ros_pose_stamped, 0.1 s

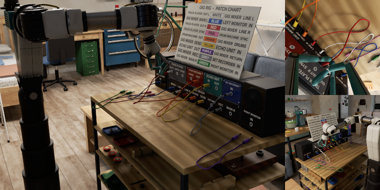R 664 -7 117, 32 -1 -95, -30 95 -11, 28, tips 0 -10 174, -38 -22 122, -5 4 173. Base. Camera -212 -1421 569, 45 84 -31, 88 -48 -2
pose: {position: {x: 0.6636, y: -0.0072, z: 0.1174}, orientation: {x: -0.161, y: 0.973, z: -0.030, w: 0.161}}
gripper: {position: 0.0279}
thumb: {thumb_x: 0.0000, thumb_y: -0.0105, thumb_z: 0.1743}
index: {index_x: -0.0381, index_y: -0.0216, index_z: 0.1224}
middle: {middle_x: -0.0053, middle_y: 0.0040, middle_z: 0.1726}
base: {forward: 0.0000, left: 0.0000, turn_left: 0.000}

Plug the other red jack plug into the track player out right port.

pose: {position: {x: 0.6927, y: -0.0061, z: 0.1122}, orientation: {x: -0.164, y: 0.972, z: -0.028, w: 0.164}}
gripper: {position: 0.0244}
thumb: {thumb_x: 0.0000, thumb_y: -0.0081, thumb_z: 0.1734}
index: {index_x: -0.0383, index_y: -0.0216, index_z: 0.1224}
middle: {middle_x: -0.0036, middle_y: 0.0009, middle_z: 0.1711}
base: {forward: 0.0000, left: -0.0001, turn_left: 0.000}
